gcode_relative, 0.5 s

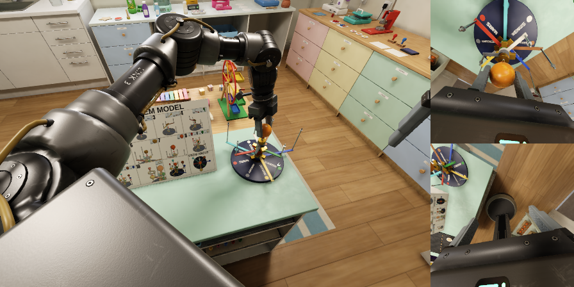R 441 -120 471, 0 0 -100, 0 -100 0, 110. L 635 200 189, -3 -26 -96, 99 -12 0, 50. Base. Head 36 48. Camera 114 47 682, 54 39 -74, 59 -81 0

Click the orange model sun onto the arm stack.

T2 G91 G1 X-0.1 Y0.2 Z-1.0 A-0.1 B-0.2 C0.0 S63.1
